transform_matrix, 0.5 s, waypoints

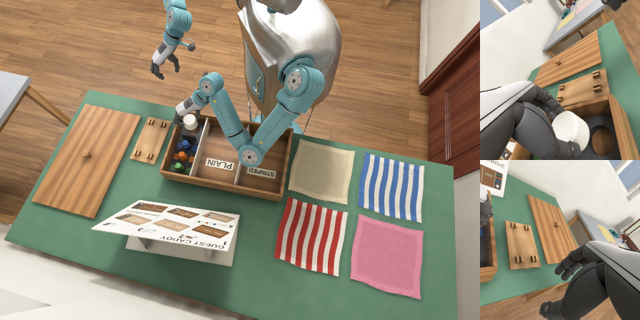R 455 -130 213, 0 0 -100, 100 9 0, 50, tips 15 15 124, 21 79 126, 4 79 126. L 444 64 142, 7 0 -100, -100 3 -7, 49, tips 15 -14 124, 20 -77 125, 4 -78 125. Base. Camera 415 665 1063, -10 -36 -93, -93 36 -4
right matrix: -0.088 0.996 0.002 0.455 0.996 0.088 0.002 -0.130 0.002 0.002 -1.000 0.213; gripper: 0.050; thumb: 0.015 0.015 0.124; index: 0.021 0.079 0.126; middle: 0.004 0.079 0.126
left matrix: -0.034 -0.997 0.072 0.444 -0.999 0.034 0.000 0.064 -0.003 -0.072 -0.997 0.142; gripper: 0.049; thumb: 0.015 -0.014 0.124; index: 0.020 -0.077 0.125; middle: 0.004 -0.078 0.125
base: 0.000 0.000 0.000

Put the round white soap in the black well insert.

right matrix: -0.088 0.996 0.002 0.455 0.996 0.088 0.003 -0.130 0.003 0.002 -1.000 0.213
left matrix: -0.029 -0.997 0.074 0.447 -1.000 0.029 -0.002 0.048 -0.001 -0.074 -0.997 0.143; gripper: 0.034; thumb: 0.018 -0.045 0.117; index: 0.020 -0.057 0.121; middle: 0.005 -0.067 0.123
